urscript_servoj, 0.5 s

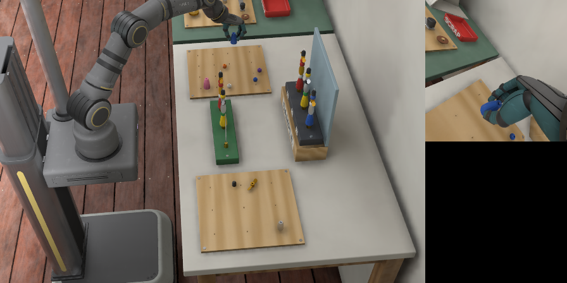R joints -43 40 0 66 -29 45 49, 531 374 91, 1 0 -100, 99 15 1, 15, tips 13 24 104, 20 51 106, 5 52 105. Torso joints 491. Base. Camera 360 -1191 1286, 3 67 -74, 100 -8 -3
servoj([-0.7486, 0.7022, 0.0039, 1.1460, -0.4976, 0.7924, 0.8611])
rq_move(207)
set_thumb([0.013, 0.024, 0.104])
set_index([0.020, 0.051, 0.106])
set_middle([0.005, 0.052, 0.105])
set_torso([0.491])
set_base([0.000, 0.000, 0.0000])

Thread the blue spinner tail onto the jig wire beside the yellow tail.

servoj([-0.6117, 0.3487, 0.0174, 1.3872, -0.4077, 0.8671, 0.6960])
rq_move(254)
set_thumb([0.013, 0.027, 0.104])
set_index([0.020, 0.050, 0.105])
set_middle([0.006, 0.051, 0.105])
set_base([0.000, 0.000, -0.0002])
